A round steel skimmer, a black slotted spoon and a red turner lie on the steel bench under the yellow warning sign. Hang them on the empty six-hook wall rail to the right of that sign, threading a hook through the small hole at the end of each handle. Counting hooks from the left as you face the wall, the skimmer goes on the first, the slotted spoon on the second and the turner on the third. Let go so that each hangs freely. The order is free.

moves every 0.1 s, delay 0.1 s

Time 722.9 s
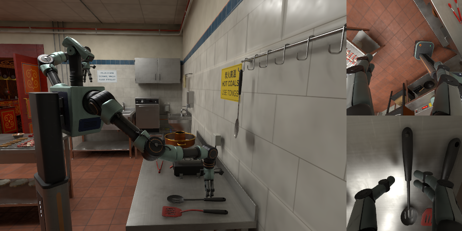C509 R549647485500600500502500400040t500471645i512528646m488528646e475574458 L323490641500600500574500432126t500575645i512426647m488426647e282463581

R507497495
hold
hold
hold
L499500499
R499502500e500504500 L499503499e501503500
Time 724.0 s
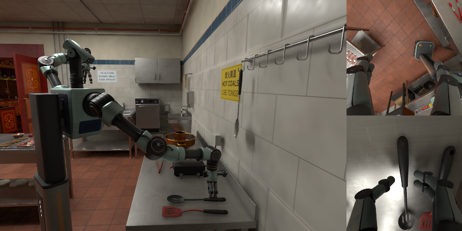C509 R552649483500600500502500400040t500471645i512528646m488528646e477575460 L323492641500600500574500432126t500575645i512426647m488426647e282466580

hold
hold
R500502500t500501500
R501505500501501500500t500506499i500496500m500496500
R501509500t500502500i500497500m500498500
R500512499500500500500t500508498i500494499m500494499
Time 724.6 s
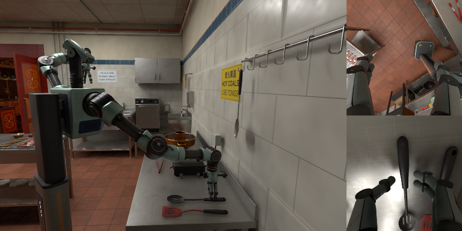C509 R553650483500600501501501400036t500474645i512527646m488527646e478574461 L323492641500600500574500432126t500575645i512426647m488426647e282466581

R500512499t500501500i500498500m500498500
R499509500t500508498i500494499m500494499
R499505500t500498501i500501501m500501501
Ri500501501m500501501
hold
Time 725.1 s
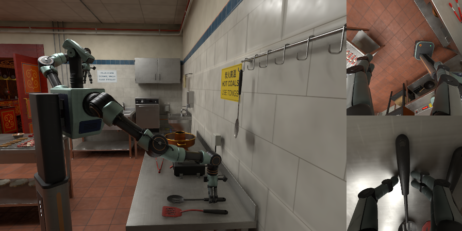C509 R553655483500600501502501400027t500478644i512522646m488522646e479574465 L323492641500600500574500432126t500575645i512426647m488426647e282466581

Ri500502501
Ri500502500
Rm500502500
Rt500504500i500495500m500495500
Ri500496500
Rt500504500i500495500
Rt500504500i500495500m500495500
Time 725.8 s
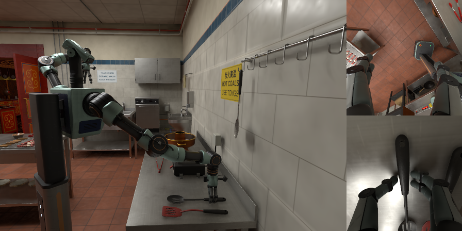C509 R553655483500600500502500400024t500479645i512520646m488520647e479574465 L323492641500600500574500432126t500575645i512426647m488426647e282466581

Rt500504500i500495500m500495500
Rt500504500
R499500500t500499500i500501500m500498500
Rt500512496i500491497m500491497
Rt500524488i500482492m500482492
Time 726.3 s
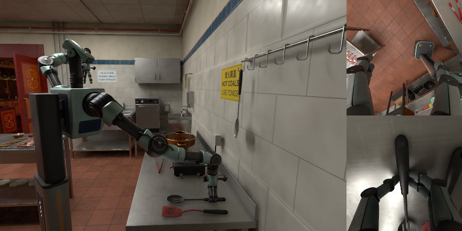C509 R553655483500600500502500400020t500480646i512518647m488517647e479574465 L323492641500600500574500432126t500575645i512426647m488426647e282466581

Rt500532482i500474488m500475488
R499500500
R499500500t500530483
hold
R499501499
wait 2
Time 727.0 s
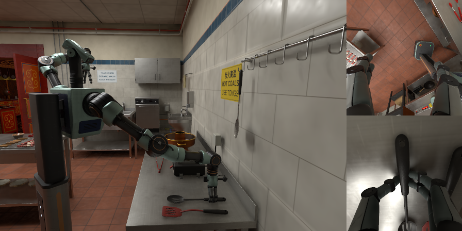C509 R553655483500600500502500400015t500484644i512516646m488515646e479574465 L323492641500600500574500432126t500575645i512426647m488426647e282466581

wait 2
R499497500
R499492500
R500485499
R499481498
R499482499
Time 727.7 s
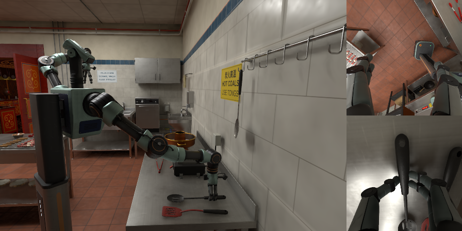C509 R553652483500600500502500400015t500484644i512516646m488515646e478574463 L324492641500600500574500432126t500575645i512426647m488426647e282466581

R499485499
R499491499
L499500500
hold
R499498500
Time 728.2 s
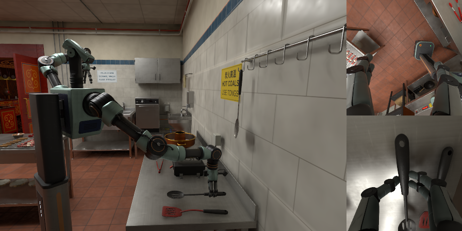C509 R553647483500600500502500400015t500484644i512516646m488515646e478574460 L323492641500600500574500432126t500575645i512426647m488426647e282466581

hold
hold
hold
R499496500 L499496499
R499492500e501492503 L499492499e501492500
R499490499e501490503 L499491499e500491501
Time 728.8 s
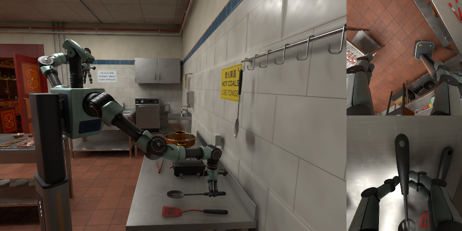C509 R553647483500600501502501400015t500484644i512516646m488515646e478574459 L323492641500600500574500432126t500575645i512426647m488426647e282466580

hold
hold
R499499500
hold
hold
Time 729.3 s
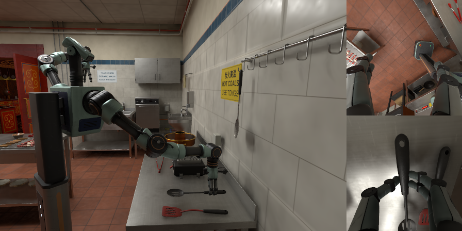C509 R553645483500600500502500400015t500484644i512516646m488515646e478572460 L323490641500600500574500432126t500575645i512426647m488426647e282463581

R497491499500500501500
R495482499
R492472498499500501500
R489465498
R486455498499499501500
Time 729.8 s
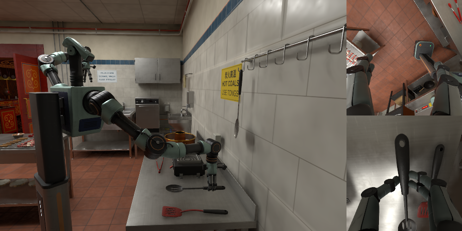C509 R551636483499600500501500400015t500484644i512516646m488515646e477571455 L323490641500600500574500432126t500575645i512426647m488426647e282463581

R482449498498498501500
R478447499496498500500
R476446499495497499500
R476446499494497498500
R477447498494497496500
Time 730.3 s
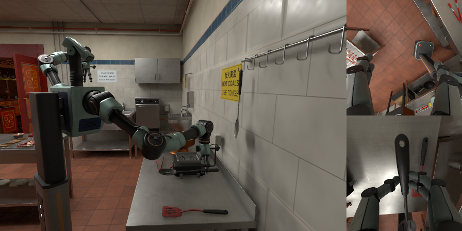C509 R541610483501600493506493400015t500484644i512516646m488515646e477565441 L323490641500600500574500432126t500575645i512426647m488426647e282463581

R478445498494497493500
R480445498495497492500
R485443499496498490500
R490443499498500488500
R497443499501501487500
